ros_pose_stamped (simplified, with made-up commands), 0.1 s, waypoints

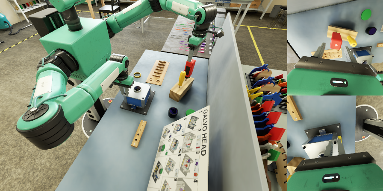R 381 -147 109, 0 0 -100, -100 0 0, 17. L 701 111 251, -1 1 -100, -33 -94 0, 65. Base. Camera 669 -586 666, -24 61 -75, 94 33 -3
right_pose: {position: {x: 0.3812, y: -0.1470, z: 0.1091}, orientation: {x: 0.706, y: -0.708, z: 0.000, w: 0.002}}
right_gripper: {position: 0.0169}
left_pose: {position: {x: 0.7015, y: 0.1106, z: 0.2510}, orientation: {x: -0.986, y: 0.169, z: 0.005, w: 0.002}}
left_gripper: {position: 0.0648}
base: {forward: 0.0000, left: 0.0000, turn_left: 0.000}

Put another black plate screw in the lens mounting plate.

right_pose: {position: {x: 0.3827, y: -0.1486, z: 0.1252}, orientation: {x: 0.708, y: -0.706, z: -0.003, w: -0.003}}
right_gripper: {position: 0.0176}
left_pose: {position: {x: 0.7012, y: 0.1105, z: 0.2513}, orientation: {x: -0.985, y: 0.170, z: 0.007, w: 0.004}}
base: {forward: 0.0004, left: 0.0001, turn_left: 0.000}
